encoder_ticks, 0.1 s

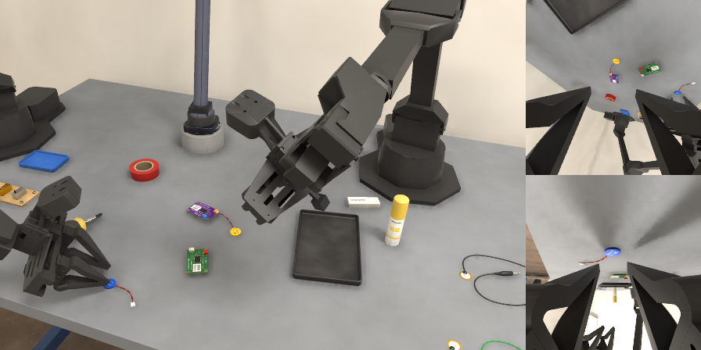R joints 33 49 64 52 67 -101, 458 -33 880, -27 69 -67, -92 -39 -2, 32. L joints 22 24 78 36 99 -95, 391 209 1010, -51 -42 -75, 82 -51 -28, 52. Camera 906 278 1392, -82 -12 -56, -15 99 1
2426,2602,2773,2641,2810,894,32,2299,2321,2940,2455,3171,964,52

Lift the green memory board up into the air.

2424,2561,2812,2642,2786,917,18,2312,2358,2911,2458,3182,911,52
